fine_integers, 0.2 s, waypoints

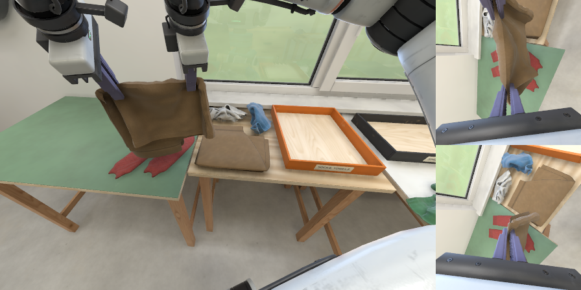R 579 -105 309, 53 -4 -85, -85 6 -53, 8. L 593 81 310, 53 -4 -85, -85 6 -53, 10. Base. Head -20 43. Camera 148 -28 481, 69 -25 -68, -34 -94 0
57860,-10471,30948,-18496,19778,-5676,803,59262,8055,30966,-18423,19797,-5690,951,0,0,0,-3491,7510

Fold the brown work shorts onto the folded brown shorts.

57822,-10462,31006,-18473,19808,-5706,573,59218,8080,31044,-18395,19793,-5731,607,0,-2,-1105,-3486,7509
